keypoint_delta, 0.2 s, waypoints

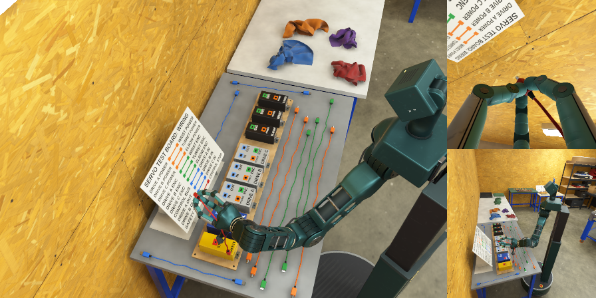R -133 1157 720, -78 -6 62, -26 -87 -41, 2, tips 0 -1 146, 12 7 152, -12 7 152. Base. Camera 1556, -4 78 62, 100 5 0

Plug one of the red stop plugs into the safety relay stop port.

R539477522490486489492479482t500505497i476486484m524486484 B500500500
